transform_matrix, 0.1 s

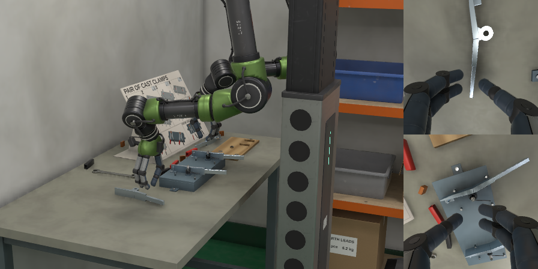R 283 -131 927, 0 0 -100, -98 19 0, 22, tips 0 -20 145, 12 19 146, -12 18 146. L 321 218 865, 3 11 -99, -25 -96 -11, 22, tips 0 20 146, 12 -19 147, -12 -19 147. Base. Camera -558 1832 1549, 38 -88 -28, -92 -40 0
right matrix: -0.191 -0.982 0.000 0.283 -0.982 0.191 -0.002 -0.131 0.002 0.000 -1.000 0.927; gripper: 0.022; thumb: 0.000 -0.020 0.145; index: 0.012 0.019 0.146; middle: -0.012 0.018 0.146
left matrix: 0.968 -0.249 0.028 0.321 -0.251 -0.962 0.105 0.218 0.001 -0.109 -0.994 0.865; gripper: 0.022; thumb: 0.000 0.020 0.146; index: 0.012 -0.019 0.147; middle: -0.012 -0.019 0.147
base: 0.000 0.000 0.000

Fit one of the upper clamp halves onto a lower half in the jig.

right middle: -0.012 0.019 0.146
left matrix: 0.970 -0.241 0.027 0.320 -0.242 -0.964 0.105 0.217 0.000 -0.109 -0.994 0.860; thumb: 0.000 0.020 0.145
